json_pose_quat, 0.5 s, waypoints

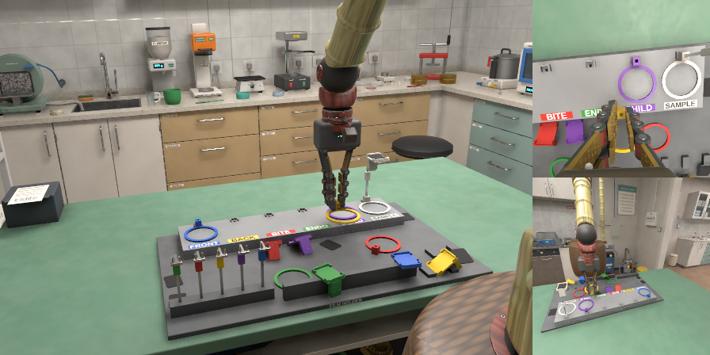R 661 -166 90, 0 0 -100, -26 -97 0, 12. Base. Camera -114 394 483, 84 -42 -34, -46 -89 -3
{"arm": {"position": [0.661, -0.166, 0.090], "rotation": [0.002, 0.992, -0.129, -0.002], "gripper": 0.012}, "base": [0.000, 0.000, 0.000]}

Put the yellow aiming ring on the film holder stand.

{"arm": {"position": [0.757, -0.012, 0.093], "rotation": [0.000, 0.994, -0.111, -0.004], "gripper": 0.009}}
